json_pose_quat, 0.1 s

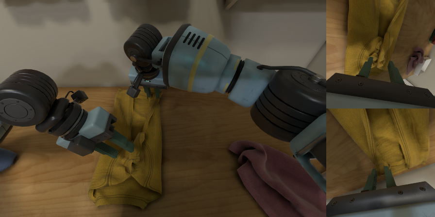R 645 34 59, 32 -5 -95, 20 98 2, 22. L 420 102 70, 4 -54 -84, 0 -84 54, 43. Base. Head 0 45. Camera 228 0 404, 71 0 -71, 0 -100 0
{"right": {"position": [0.645, 0.034, 0.059], "rotation": [0.161, 0.100, 0.982, -0.007], "gripper": 0.022}, "left": {"position": [0.420, 0.102, 0.070], "rotation": [0.282, 0.959, 0.007, 0.017], "gripper": 0.043}, "base": [0.000, 0.000, 0.000], "head": [-0.001, 0.785]}

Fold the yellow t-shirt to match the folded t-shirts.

{"right": {"position": [0.638, 0.024, 0.063], "rotation": [0.149, 0.167, 0.975, 0.012]}, "left": {"position": [0.417, 0.103, 0.073], "rotation": [0.248, 0.969, 0.005, 0.004], "gripper": 0.047}, "head": [-0.001, 0.784]}
